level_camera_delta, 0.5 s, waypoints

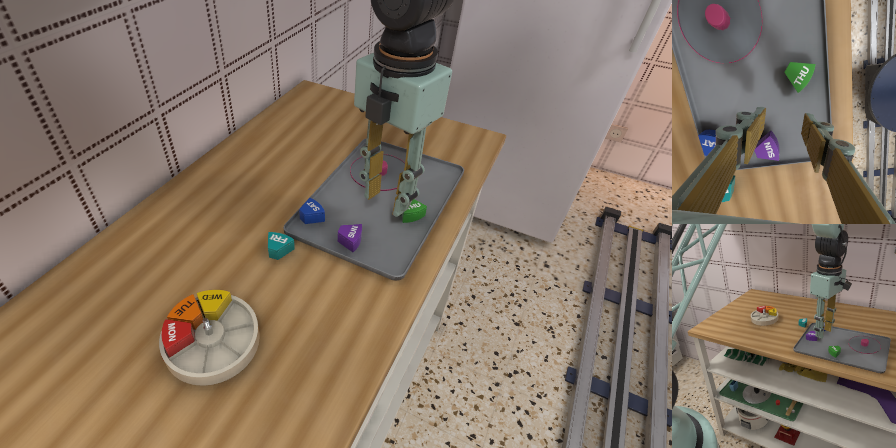R 98 518 624, -1 100 -1, 71 0 -70, 54. Camera 611, 1 69 72, 100 -1 0

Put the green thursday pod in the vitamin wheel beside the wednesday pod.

R544514534501545499500
